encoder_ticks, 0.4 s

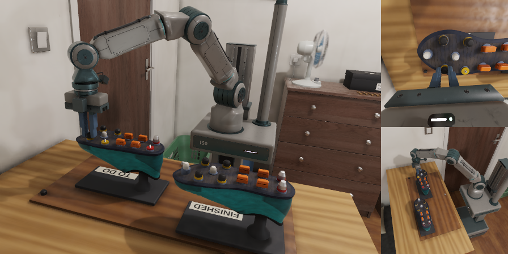R joints 18 42 -24 73 17 69 131, 578 -318 1012, 0 1 -100, -10 99 1, 16. Torso joints 516. Base. Camera 1203 183 1334, -89 -27 -36, -31 95 6
2248,2523,1771,2876,2245,2838,3544,16,516,0,0,2048

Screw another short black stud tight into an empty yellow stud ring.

2286,2513,1841,2875,2193,2830,3250,31,516,0,0,2048
